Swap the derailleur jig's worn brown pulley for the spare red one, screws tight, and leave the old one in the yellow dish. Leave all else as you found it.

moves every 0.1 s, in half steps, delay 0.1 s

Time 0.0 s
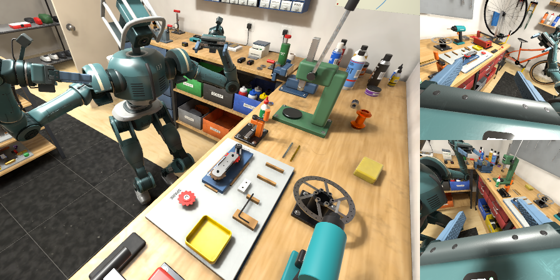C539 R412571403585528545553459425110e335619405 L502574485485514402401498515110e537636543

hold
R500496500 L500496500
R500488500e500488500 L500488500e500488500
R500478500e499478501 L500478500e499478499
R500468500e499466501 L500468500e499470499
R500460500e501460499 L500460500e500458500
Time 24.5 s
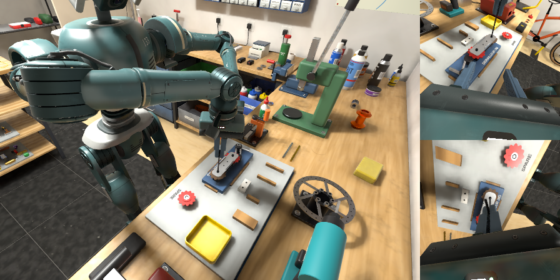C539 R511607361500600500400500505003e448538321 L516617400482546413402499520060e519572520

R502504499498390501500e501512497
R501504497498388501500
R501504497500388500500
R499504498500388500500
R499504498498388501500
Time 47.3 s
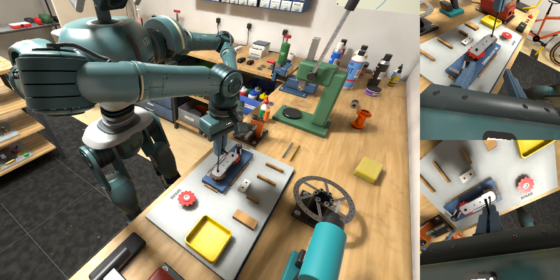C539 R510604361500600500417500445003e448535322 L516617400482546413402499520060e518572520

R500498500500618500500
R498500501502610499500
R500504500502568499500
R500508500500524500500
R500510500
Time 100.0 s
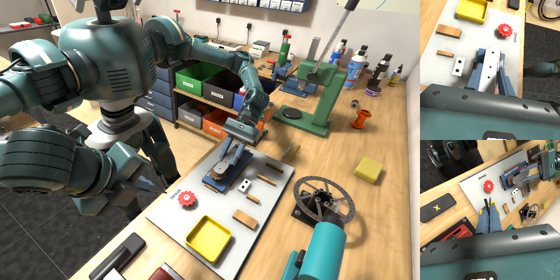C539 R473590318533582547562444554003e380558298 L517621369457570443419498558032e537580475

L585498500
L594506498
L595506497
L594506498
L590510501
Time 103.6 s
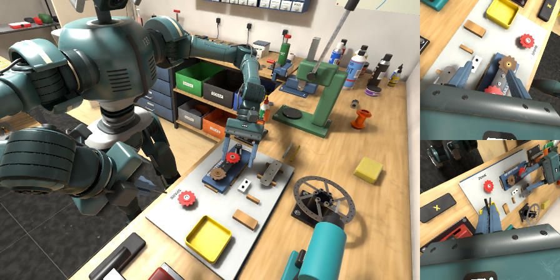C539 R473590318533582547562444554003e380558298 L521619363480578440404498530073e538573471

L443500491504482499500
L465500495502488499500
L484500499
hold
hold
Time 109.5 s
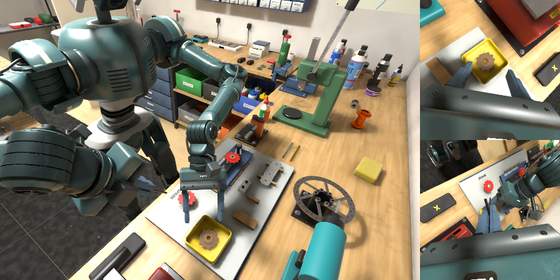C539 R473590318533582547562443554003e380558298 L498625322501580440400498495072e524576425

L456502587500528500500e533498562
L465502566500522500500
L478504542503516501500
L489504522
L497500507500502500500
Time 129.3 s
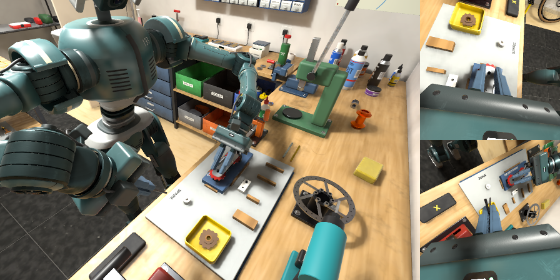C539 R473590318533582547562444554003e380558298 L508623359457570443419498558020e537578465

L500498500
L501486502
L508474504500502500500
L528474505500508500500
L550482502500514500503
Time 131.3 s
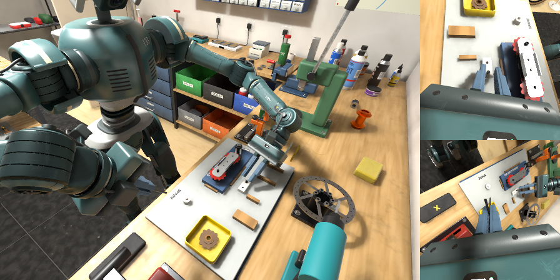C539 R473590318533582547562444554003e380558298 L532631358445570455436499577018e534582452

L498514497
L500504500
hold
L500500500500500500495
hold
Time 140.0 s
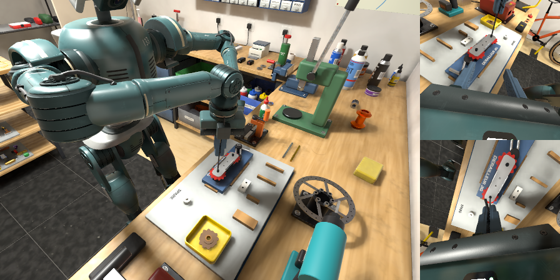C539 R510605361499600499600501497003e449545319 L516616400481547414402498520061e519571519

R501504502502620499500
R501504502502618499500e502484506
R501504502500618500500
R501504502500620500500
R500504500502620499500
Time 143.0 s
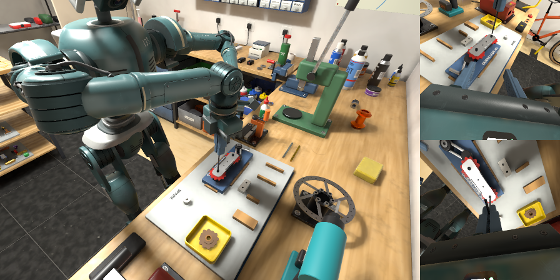C539 R511604361500600500564500423003e448541319 L516616400481547414402498520061e519571520

R497500499498382501500e502508499
R500500500501382502500
R500500500501382502500
R500502500500382500500
R500500500500382500500
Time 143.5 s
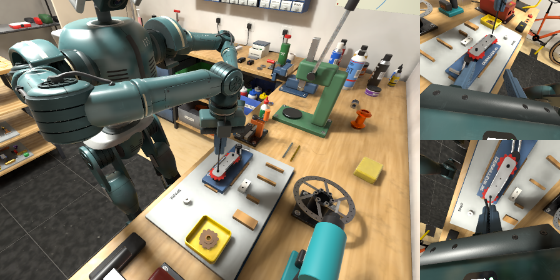C539 R510604361500600500597500523003e448545318 L516616400481547414402498520061e519571520

R500500500500382500500
R500500500500382500500e499502498
R500500500498382501500
R500500500498384501500
R500502500500390500500
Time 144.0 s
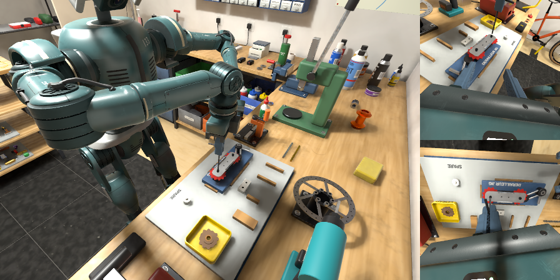C539 R510604361500600500522500597003e449547318 L516616400481547414402498520061e519571519

R499506498500432500500
R499508498500476500500
R500508500500496500500
R501508502
hold
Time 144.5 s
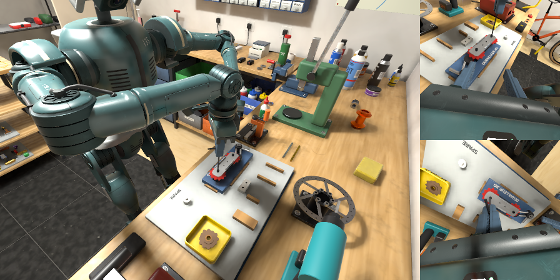C539 R510605361500600500481500598003e449550318 L516616400481547414402498520061e519571519

hold
R500504500500550500500
R500504500500600500500
R501504502502616499500
R501504502502618499500e498488501
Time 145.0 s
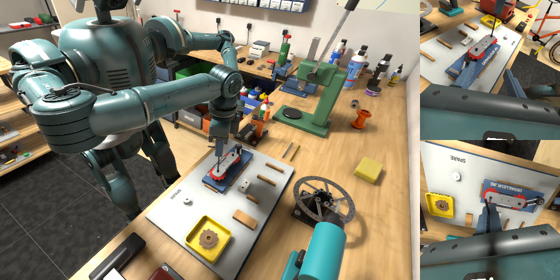C539 R510605361500600499527501596003e449549318 L516616400481547414402498520061e519571519

R501504502502620499500
R501504502500620500500
R499504503500620500500
R499504503502620499500
R500504500502620499500
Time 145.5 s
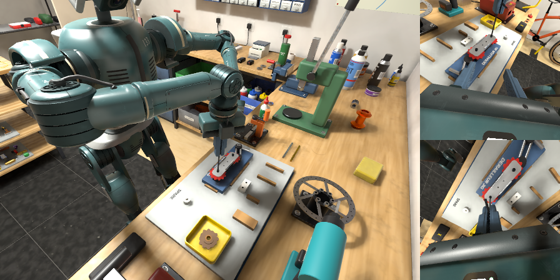C539 R510605361500600499598500519003e449546318 L516616400481547414402498520061e519571519

R500504500502620499500e499486503
R501504502502620499500
R501504502500620500500
R500504500500620500500
R500504500502620499500
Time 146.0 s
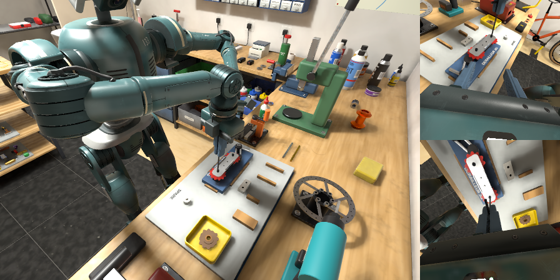C539 R510605361500600499560500420003e449543319 L516616400481547414402498520061e519571519

R500504500502620499500e498482504
R500504500502620499500
R501504502500620500500
R501504502500620500500
R501504502502620499500
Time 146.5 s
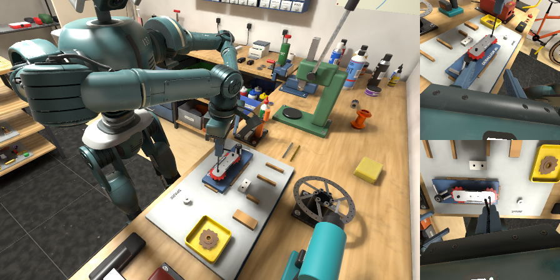C539 R510605361500600499455499410003e448539320 L516616400481547414402498520061e519571519

R500504500502620499500
R500504500502620499500
R499504503500620500500e501476512
R499504503500618500500
R501504502502610499500
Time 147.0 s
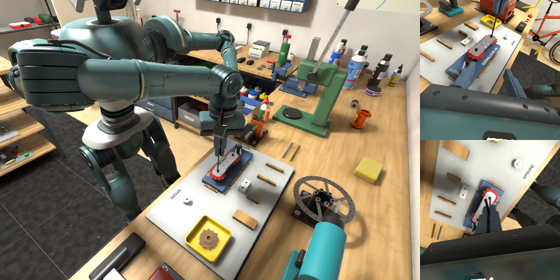C539 R510605361500600499400500500003e448534322 L516616400481547414402498520061e519571519

R501496502502570499500
R500490500500518500500
R500490500500456500500
R500496500500408500500
R500500500500388500500
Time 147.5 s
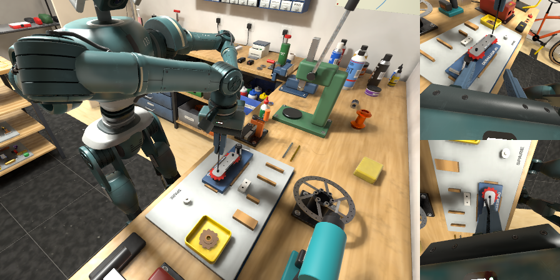C539 R510604361500600500401500516003e448532323 L516616400481547414402498520061e519571519

R502500499500384500500
R502500499498384501500
R500502500498382501500
R500500500500382500500e499512496
R500500500500382500500
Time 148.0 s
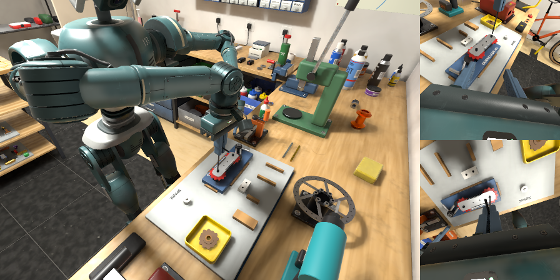C539 R510604361500600500440500420003e448538321 L516616400481547414402498520061e519571519

R500500500500382500500
R500500500500382500500
R500500500500382500500
R500500500500382500500
R498502501498382501500
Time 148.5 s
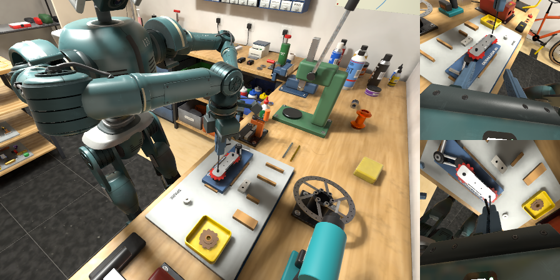C539 R510604361500600500546500411003e448542319 L516616400481547414402498520061e519571520

R500502500498384501500e502508499
R501500502500384500500
R500500500500382500500
R497500499500380500500
R498500501501382502500
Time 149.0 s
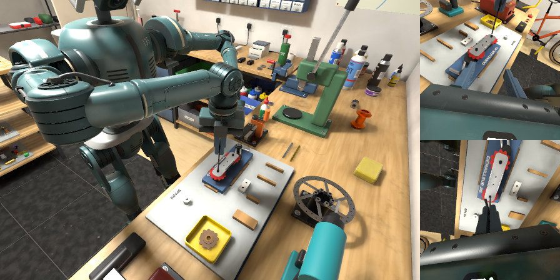C539 R510604361500600500600500501003e448545318 L516616400481547414402498520061e519571520

R500500500498382501500
R500500500498382501500
R500500500500382500500e499504498
R500500500500382500500
R500500500500382500500
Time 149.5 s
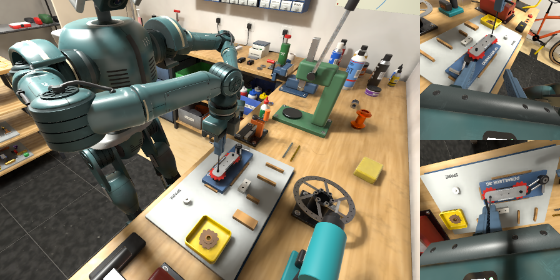C539 R510604361500600500543500590003e449548318 L516616400481547414402498520061e519571519

R500502500498390501500
R501504497498432501500
R500508500500476500500
R500510500
R500508500
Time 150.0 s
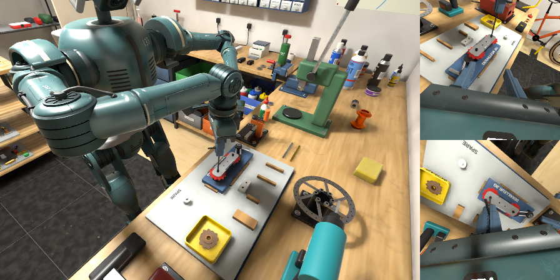C539 R510605361500600500481500598003e449550318 L516616400481547414402498520061e519571520

hold
R500504500
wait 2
R500504500500550500500
R500504500500598500500
R500504500500616500500e498486501
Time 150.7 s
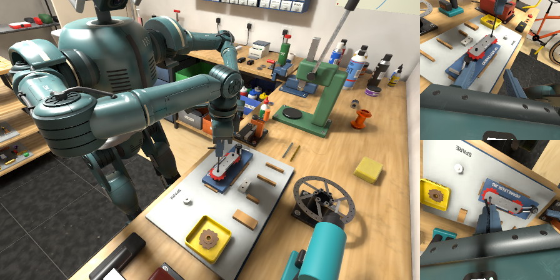C539 R510605361500600500505500600003e449551317 L516616400481547414402498520061e519571520

R500504500500620500500
R500500500500618500500
R500500500500618500500
R499500498500618500500
R499500498500618500500
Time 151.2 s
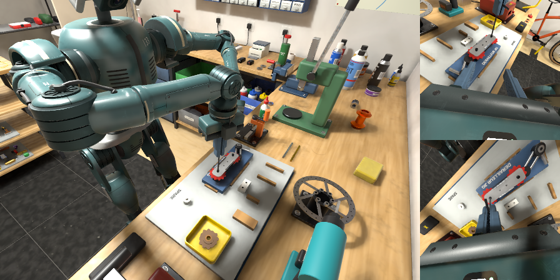C539 R510606362500600500592500539003e449548318 L516616400481547414402498520061e519571520

R499500498500618500500
R499500498498618501500e501484504
R499500498498618501500
R499500498498618501500
R499500498498618501500
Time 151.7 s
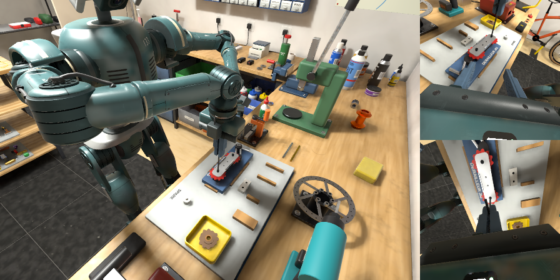C539 R511606362500600501576500435003e448545318 L516616400481547414402498520061e519571519

R499500498498618501500
R499500498498618501500e499480506
R499500498498618501500
R499500498500618500500
R499500498500618500500
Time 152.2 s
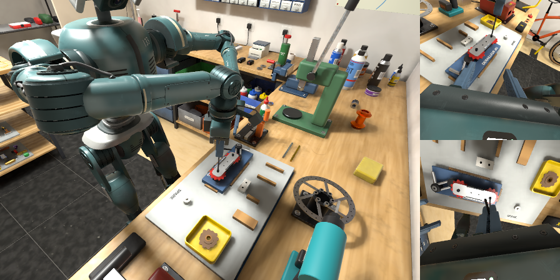C539 R511606361500600500476500403003e448542319 L516616400481547414402498520061e519571519

R499500498500618500500
R499500498501618502500e501478509
R499500498501618502500
R498500501498618501500
R498500501498618501500
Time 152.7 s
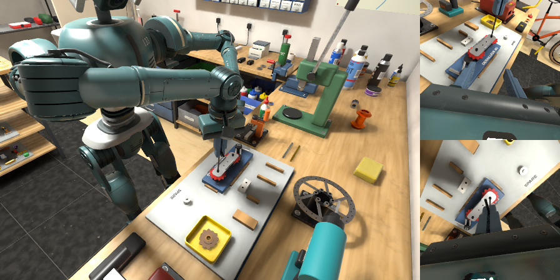C539 R510606361500600501402500479003e448537321 L516616400481547414402498520061e519571519

R498498501500610500500
R500492500500568500500
R500484500500516500500 L500500500
R500488500500454500500
R500496500501406502500
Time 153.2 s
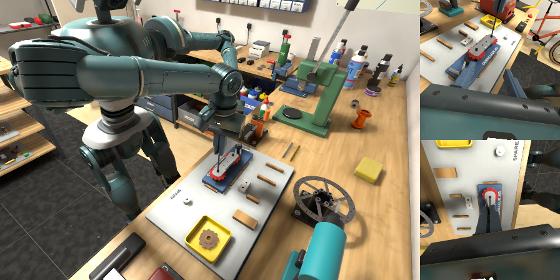C539 R510604361500600500406501535003e448533322 L516616400481547414402498520061e519571519

R500500500499386503500
R502500499500382500500
R500500500500382500500
R500500500500382500500
R500500500500384500500e499510496
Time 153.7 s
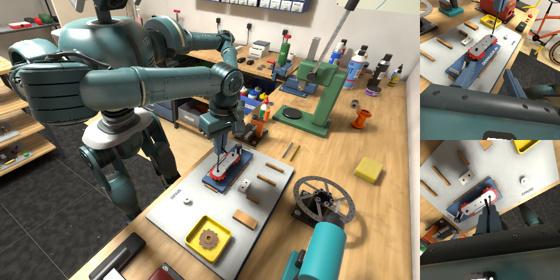C539 R510604361499600500424500435003e448538320 L516616400481547414402498520061e519571519

R500502500500382500500
R500500500500382500500
R500500500500382500500
R500500500500382500500
R500500500500382500500
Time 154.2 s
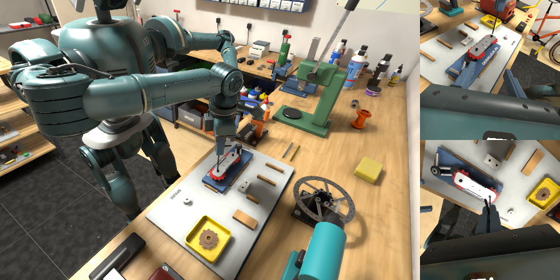C539 R510604361500600500525500403003e448542319 L516616400481547414402498520061e519571519

R500500500500382500500
R500500500500382500500
R500500500500384500500e499504498
R498500501500382500500
R498500501498382501500
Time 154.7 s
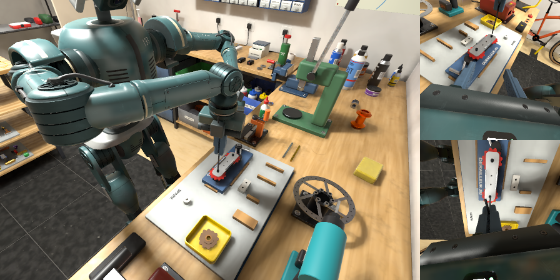C539 R510604361500600500598500479003e448546318 L516616400481547414402498520061e519571519

R500502500498382501500
R500500500500382500500
R500500500500382500500
R500500500498380501500
R500500500498382501500
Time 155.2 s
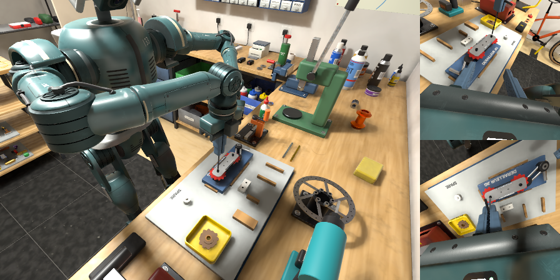C539 R510604361500600500562500578003e449549318 L516616400481547414402498520061e519571519

R500500500501382502500
R500502500501390502500
R500504500500432500500
R500508500
R500510500500496500500
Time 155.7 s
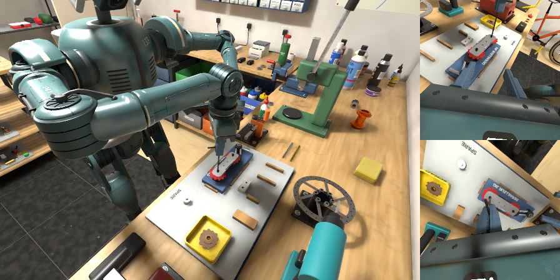C539 R510604361500600500481500598003e449551317 L516616400481547414402498520061e519571519

R499508498
hold
hold
R500502500
hold
R500502500498508501500
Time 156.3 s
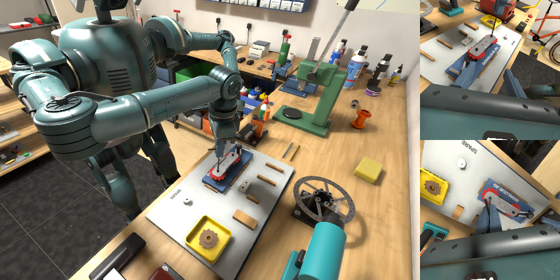C539 R510606361500600500481500598003e449552317 L516616400481547414402498520061e519571519

R498500501500550500500e502488503
R500500500500594500500
R500502500500612500500
R500502500500618500500
R500502500500618500500
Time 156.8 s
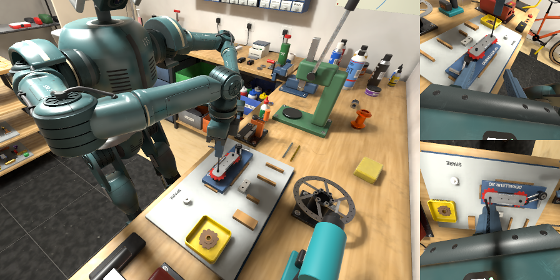C539 R510606361500600500538500593003e449550318 L516616400481547414402498520061e519571519

R500502500500616500500
R499500498500618500500
R499500498500618500500e498486501
R499500498500620500500
R500500500498620501500
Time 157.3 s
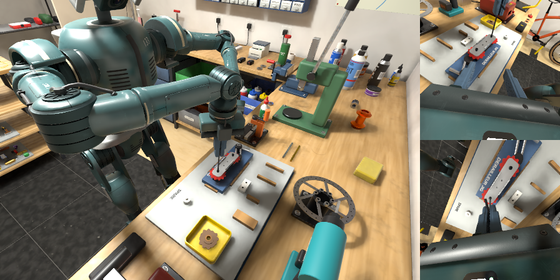C539 R510606362500600501600500508003e449548318 L516616400481547414402498520061e519571519

R499500498498618501500
R499500498498616501500
R499500498500616500500e501484504
R499500498498618501500
R499500498498618501500
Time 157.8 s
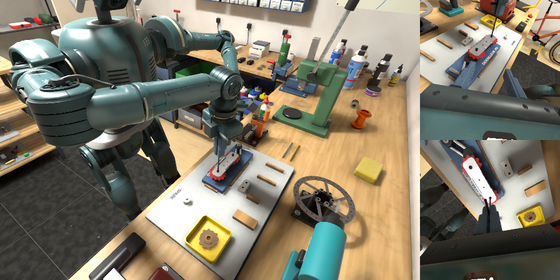C539 R511606362501600501551500414003e448545318 L516616400481547414402498520061e519571519

R499500498498618501500
R499500498500618500500
R499500498500618500500
R499500498500618500500e500478507
R499500498501618502500
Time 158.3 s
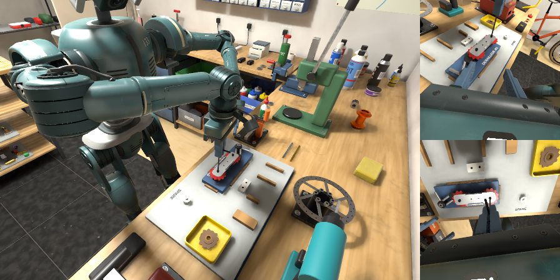C539 R511606361501600500445500416003e448542319 L516616400481547414402498520061e519571519

R499500498500620500500
R498500501498618501500
R498500501500618500500
R500498500500610500500
R500492500501568502500
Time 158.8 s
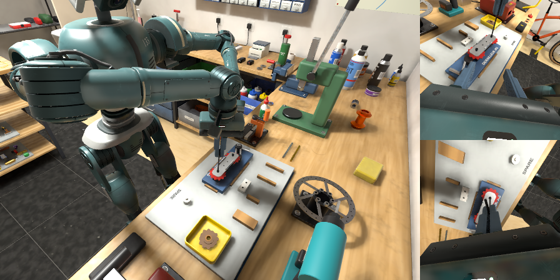C539 R510606361501600500401501512003e448537321 L516616400481547414402498520061e519571519

R500486500501516502500
R500488500500454500500
R500496500500406500500
R500500500500386500500
R500500500500384500500
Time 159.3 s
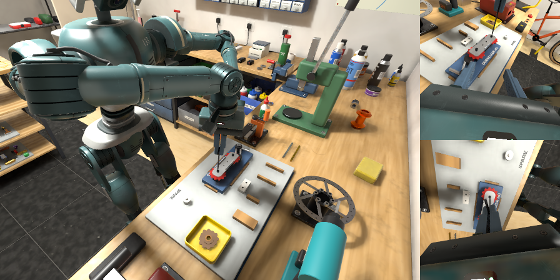C539 R510604361500600500400500506003e448537321 L516616400481547414402498520061e519571519

R500500500497382499500e501510497
R500500500500382500500
R500500500500382500500
R502502499500382500500
R500500500500382500500
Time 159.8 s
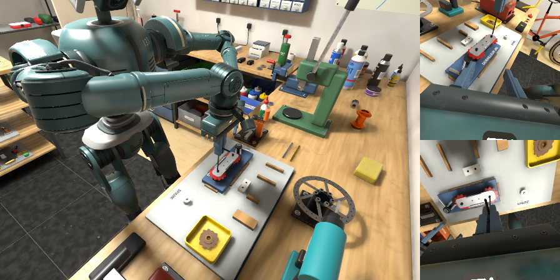C539 R510604361500600500450500413003e448541319 L516616400481547414402498520061e519571520

R500500500500384500500
R500500500498384501500
R500500500498382501500
R500500500500382500500e502508499
R498500501501382502500
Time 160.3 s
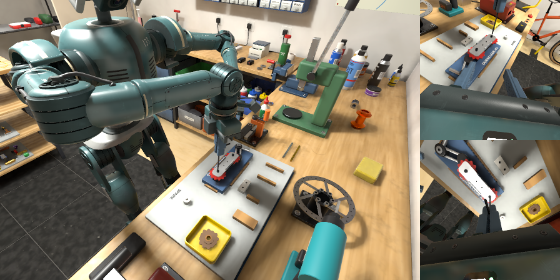C539 R510604361500600499555499416003e449546318 L516616400481547414402498520061e519571520

R498500501500382500500
R500502500500382500500
R500500500500382500500
R500500500500382500500
R500500500498380501500
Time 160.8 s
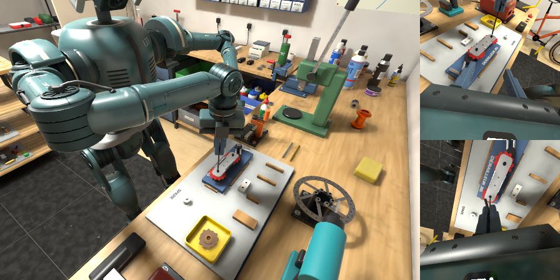C539 R510604361500600500599500512003e449549318 L516616400481547414402498520061e519571520

R500500500498382501500e500502500
R500500500501382502500
R500500500501382502500
R499500498500382500500
R500500500500390500500
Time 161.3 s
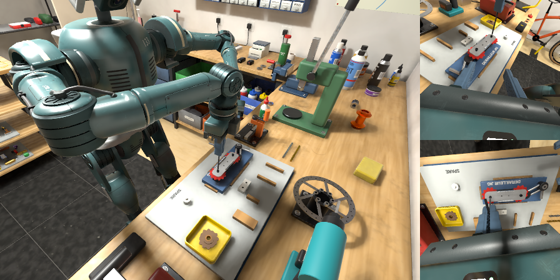C539 R510604361500600500533500594003e449551318 L516616400481547414402498520061e519571520

R500504500498430501500
R500508500
R500510500
R500510500
hold
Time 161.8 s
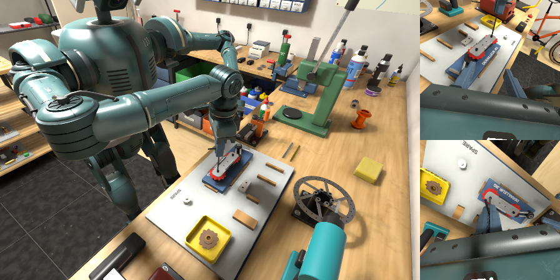C539 R510605361500600500481500598003e449552318 L516616400481547414402498520061e519571520

R500508500500500500500
hold
hold
R500502500
R500498500
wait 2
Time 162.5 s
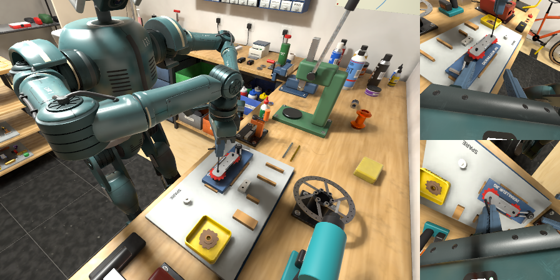C539 R510605361500600499481500598003e449552318 L516616400481547414402498520061e519571520

hold
R502502499
R502506499
R501508502
hold
hold
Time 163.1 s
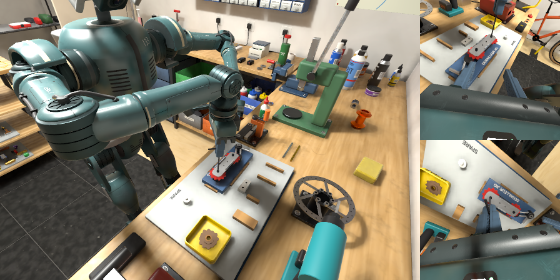C539 R510605361500600499481501598003e449552318 L516616400481547414402498520061e519571520

hold
R500502500
R500498500
hold
R501498502
hold
R500502500
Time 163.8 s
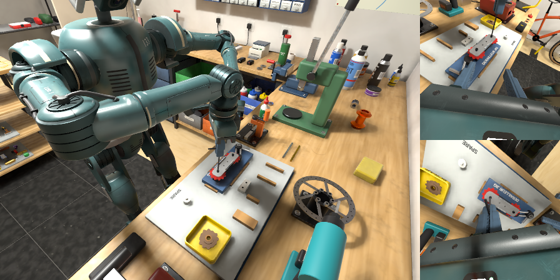C539 R511605361500600500481500598003e449552318 L516616400481547414402498520061e519571520

R500506500
R500508500
R500506500
hold
hold
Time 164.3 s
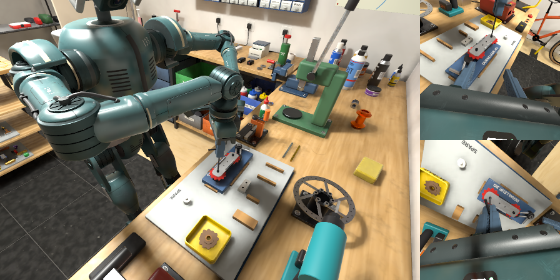C539 R511606361500600499481500598003e449553318 L516616400481547414402498520061e519571520

R500502500502546499500
R500502500502592499500e496490498
R500502500500608500500
R501502502500608500500
R500502500500610500500
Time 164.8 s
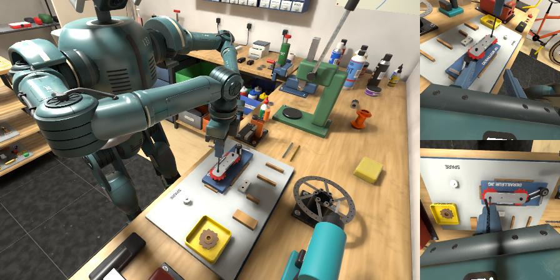C539 R510606361500600500544500590003e449551318 L516616400481547414402498520061e519571519

R500502500500610500500
R500502500500610500500
R500502500500610500500
R500502500499610498500
R500502500499610498500e498486501
